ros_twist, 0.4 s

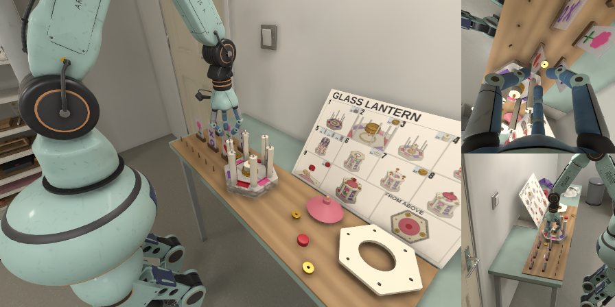R 379 31 144, 0 0 -100, 100 4 0, 31, tips 0 -23 147, 20 12 147, -20 12 147. Base. Camera 28 -536 513, 44 69 -58, 81 -58 -7

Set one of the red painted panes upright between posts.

twist: {linear: {x: -0.003, y: 0.006, z: -0.012}, angular: {x: -0.02, y: 0.00, z: -0.08}}
gripper: {position: 0.031}
thumb: {thumb_x: 0.000, thumb_y: 0.000, thumb_z: 0.000}
index: {index_x: 0.000, index_y: 0.000, index_z: 0.000}
middle: {middle_x: 0.000, middle_y: 0.000, middle_z: 0.000}
cmd_vel: {linear: {x: 0.000, y: 0.000}, angular: {z: 0.000}}
